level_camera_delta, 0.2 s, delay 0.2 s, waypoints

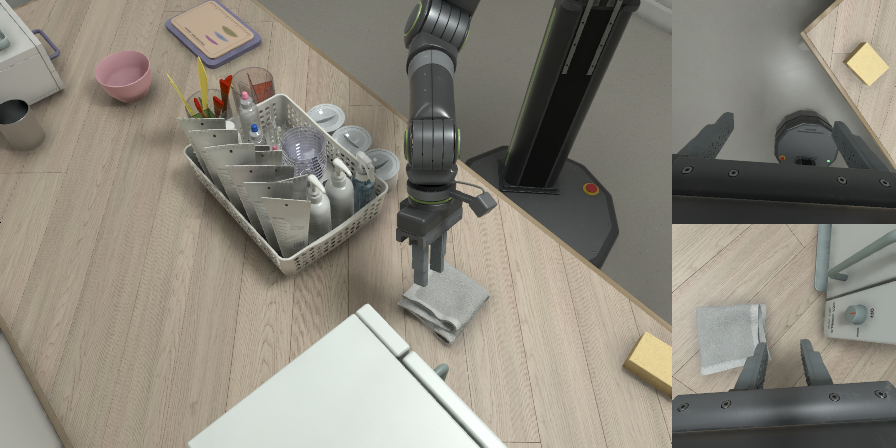R 119 792 452, 3 90 -44, -63 -33 -71, 36. L 721 661 387, 0 100 0, -100 0 9, 110. Camera 953, -3 82 56, 100 3 0

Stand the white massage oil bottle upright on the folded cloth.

R500464499501500499500 L500463500500500500500
